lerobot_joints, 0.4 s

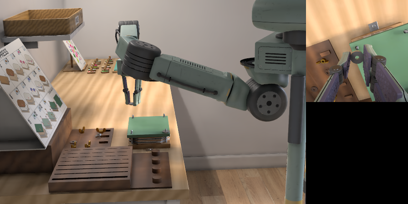R joints -31 109 85 91 71 94 21, 737 -150 115, 0 0 -100, -99 -13 0, 22. Torso joints 591. Base. Camera -134 1379 587, 44 -86 -27, -89 -45 -3
{"j1.pos": -31.4, "j2.pos": 109.0, "j3.pos": 85.4, "j4.pos": 90.8, "j5.pos": 70.9, "j6.pos": 94.1, "j7.pos": 21.5, "grip.pos": 18, "t1.pos": 590.5, "forward.pos": 0.0, "left.pos": 0.0, "turn_left.pos": 0.0}

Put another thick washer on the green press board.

{"j1.pos": -31.7, "j2.pos": 107.1, "j3.pos": 87.2, "j4.pos": 92.6, "j5.pos": 72.8, "j6.pos": 91.9, "j7.pos": 20.7, "grip.pos": 16, "t1.pos": 590.6, "forward.pos": -0.1, "left.pos": 0.1, "turn_left.pos": 0.0}
